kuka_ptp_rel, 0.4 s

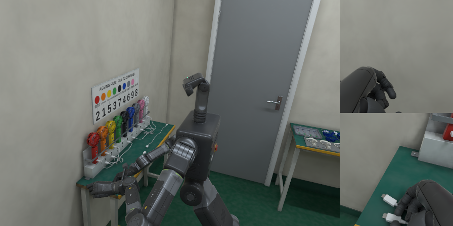R joints 33 25 -73 97 6 -51 91, 425 31 -3, 2 48 -88, 100 -4 0, 2, tips 18 34 106, 18 57 108, 7 44 69, -10 40 61, -21 39 55. L joints 14 60 -51 129 -26 -66 132, 439 247 160, 67 -33 -66, -67 -66 -34, 12, tips 17 -28 107, 17 -66 108, 7 -43 74, -10 -41 66, -21 -39 59. Torso joints 353. Base. Camera -191 1113 1023, 27 -88 -38, -95 -32 7

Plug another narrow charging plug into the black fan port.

R: PTP_REL {A1 0.39, A2 1.17, A3 2.45, A4 6.27, A5 0.86, A6 -6.83, A7 1.12}
R: GRIP(0.0)
R: SET_thumb({thumb_x -0.2, thumb_y -2.7, thumb_z 1.7})
R: SET_index({index_x -0.3, index_y 3.5, index_z 1.9})
R: SET_middle({middle_x 0.1, middle_y 0.1, middle_z -3.7})
R: SET_ring({ring_x 0.1, ring_y 0.8, ring_z -2.7})
R: SET_little({little_x -0.8, little_y 1.0, little_z -2.7})
L: GRIP(11.9)
